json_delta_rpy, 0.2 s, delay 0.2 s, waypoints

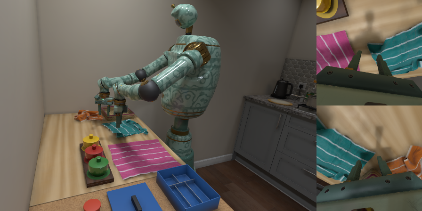R 521 -79 84, 0 0 -100, 98 -18 0, 47. L 408 111 96, -1 -1 -100, -10 -99 1, 45. Base. Camera 351 1169 537, -15 -95 -28, -99 12 10

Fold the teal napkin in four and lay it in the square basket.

{"right": {"position": {"x": 0.1, "y": -2.8, "z": -17.4}, "rotation": {"roll": 0.0, "pitch": 0.0, "yaw": 0.3}, "grip": 0.35}, "left": {"position": {"x": 3.0, "y": -1.6, "z": -21.1}, "rotation": {"roll": 0.0, "pitch": -0.2, "yaw": -0.9}, "grip": 0.36}, "base": {"forward": -0.1, "left": 0.1, "turn_left": 0.1}}
